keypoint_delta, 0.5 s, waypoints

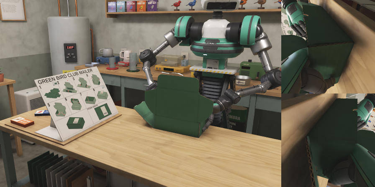R 98 491 1204, -36 58 -73, 89 -1 -46, 0, tips 15 43 123, 20 55 126, 3 55 125, -13 54 122, -30 53 110. L 293 491 1103, -37 67 -64, 87 1 -49, 6, tips 16 -36 124, 20 -57 124, 5 -56 124, -12 -57 120, -27 -59 109. Base. Camera 522, 0 28 96, 100 0 0

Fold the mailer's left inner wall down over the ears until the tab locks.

R501504500501499500501499500t500525488i500479490m501493497r501497499l501498499 L500510497497500502506501496t499491497i500501499m500502500r500498501l500501499 B500500500
